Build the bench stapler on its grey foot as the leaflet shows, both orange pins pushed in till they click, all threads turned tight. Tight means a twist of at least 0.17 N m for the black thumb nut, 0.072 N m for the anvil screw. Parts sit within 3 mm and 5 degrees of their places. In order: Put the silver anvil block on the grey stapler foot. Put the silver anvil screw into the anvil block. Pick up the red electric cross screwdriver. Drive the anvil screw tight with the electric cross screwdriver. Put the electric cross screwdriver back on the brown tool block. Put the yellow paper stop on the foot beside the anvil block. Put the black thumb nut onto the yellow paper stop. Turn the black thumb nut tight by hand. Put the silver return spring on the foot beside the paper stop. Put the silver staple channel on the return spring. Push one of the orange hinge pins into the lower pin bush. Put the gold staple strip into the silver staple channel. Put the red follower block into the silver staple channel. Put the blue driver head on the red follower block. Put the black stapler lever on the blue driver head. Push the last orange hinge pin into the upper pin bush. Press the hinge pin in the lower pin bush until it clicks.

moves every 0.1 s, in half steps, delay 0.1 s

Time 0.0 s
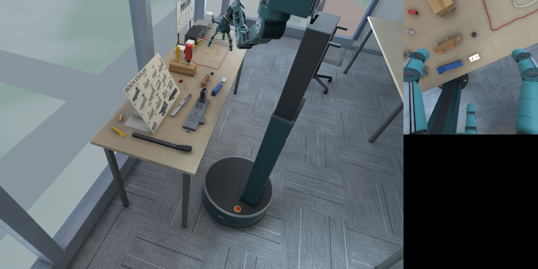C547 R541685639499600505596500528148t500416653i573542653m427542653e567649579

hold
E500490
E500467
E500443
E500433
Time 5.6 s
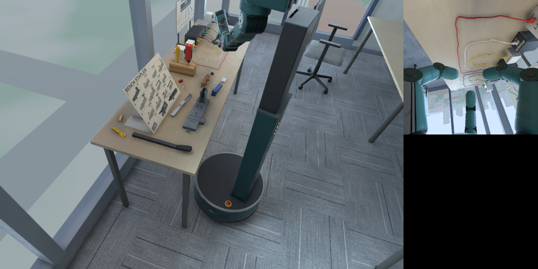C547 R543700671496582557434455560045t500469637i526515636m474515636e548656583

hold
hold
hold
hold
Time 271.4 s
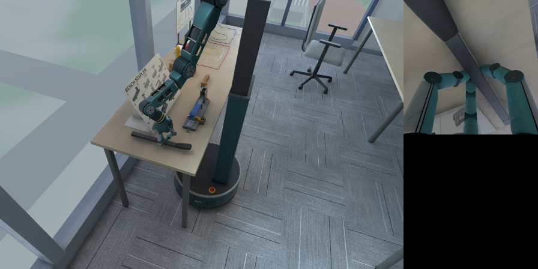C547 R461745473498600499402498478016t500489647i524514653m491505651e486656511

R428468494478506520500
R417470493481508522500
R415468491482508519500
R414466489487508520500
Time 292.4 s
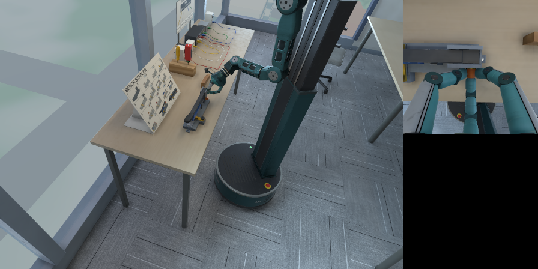C547 R525730566462592511569520569007t500485652i514508652m496502646e606666528

R500498500t501509495i489490493
R500498500t501509495i489490493
Rt501509495i489490493m503499498
Rt501510495i488490492m504498498
R500498498t501511495i487489492
Rt501509496i490492494
Rt500503499i496497498m501499499
Rt500499500i501500500m499500500
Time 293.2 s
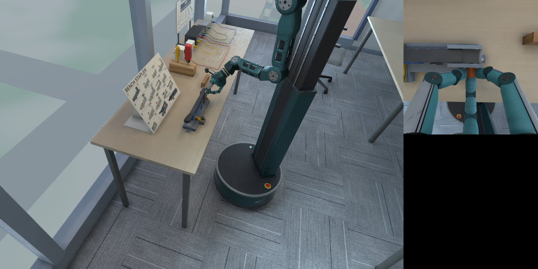C547 R525730566462592512569520570008t500484652i514508652m496502646e607666527

Rt500498500m498501500
Ri501501500m498501500
Rt500498499i501501499m497501500
R500500500
Rt500499500
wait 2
R506486499
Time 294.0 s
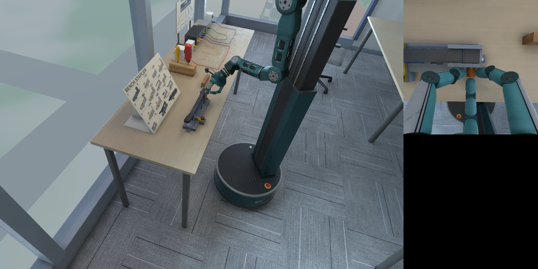C547 R525730566462592512569520570014t500481652i517510651m493504646e607666527

R513470497t500497500i502501500m497502501
R521456488498498491500t500491501i508505501m487507504
R527446481494498482500t500485501i513508501m480511505
R526454475489498467500t500484501i515508501m478512505
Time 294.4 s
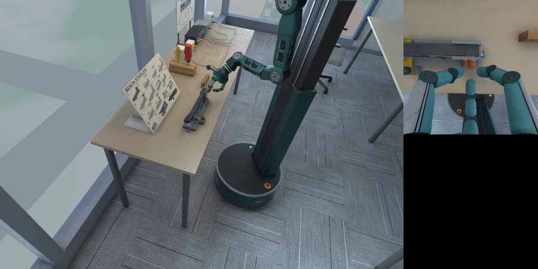C547 R529722564466593510569518570025t500476652i520512652m487507648e609666525

R525464469489498459500m484509503
R529458461497500487500
R533452454505502522500m496503501
R532462456509502535500
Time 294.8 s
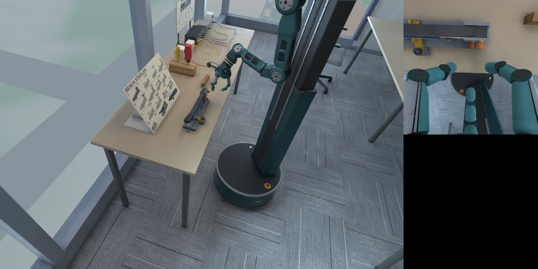C547 R535713556479598506571511570058t500463653i533519653m469518652e610666526

R526476467510502531500
R514488483506500518500
R501498496503500507500
R495502503
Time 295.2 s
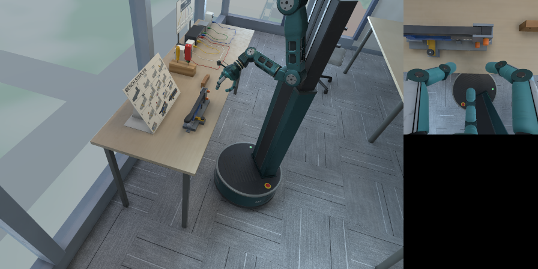C547 R540708550462592512569520570059t500462653i533519653m467519653e624660514

hold
R502502500498498498500t500504500i498499500m503498500
R509516506497494487500t500506500i496497500m505497500
R515534518495492476500t500506500
